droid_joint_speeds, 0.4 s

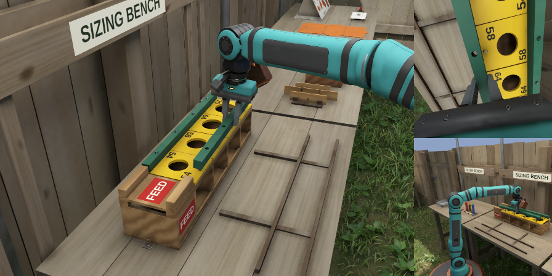R joints 1 2 93 2 81 64, 699 -5 184, 7 3 -100, 91 41 8, 21. Camera -3 736 718, 64 -59 -50, -69 -73 -2

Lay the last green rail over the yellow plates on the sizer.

[-0.02, 0.10, -0.07, -0.05, 0.08, 0.03, 1.00]
